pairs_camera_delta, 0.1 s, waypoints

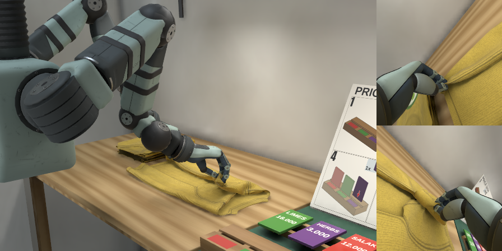R 74 130 1258, 39 86 33, 87 -46 19, 0, tips 14 43 100, 18 50 105, 4 48 105, -11 43 102. L -47 85 1522, 14 94 30, -75 30 -59, 0, tips 12 -31 105, 18 -41 105, 3 -39 106, -11 -38 102. Base. Camera 465, -5 -97 -23

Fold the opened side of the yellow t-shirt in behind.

R: position x=-4 y=+3 z=-3 thumb thumb_x=+4 thumb_y=+22 thumb_z=-14 index index_x=-2 index_y=-22 index_z=-11 middle middle_x=+1 middle_y=-11 middle_z=-6 ring ring_x=+0 ring_y=+1 ring_z=+0 | L: position x=-2 y=+3 z=-1 rotation rx=+0.1 ry=+0.1 rz=-0.3 thumb thumb_x=+7 thumb_y=-39 thumb_z=-23 index index_x=-4 index_y=+23 index_z=-12 middle middle_x=+2 middle_y=+12 middle_z=-8 ring ring_x=+0 ring_y=+0 ring_z=+0 | base forward=+0 left=+0 turn_left=+0.0
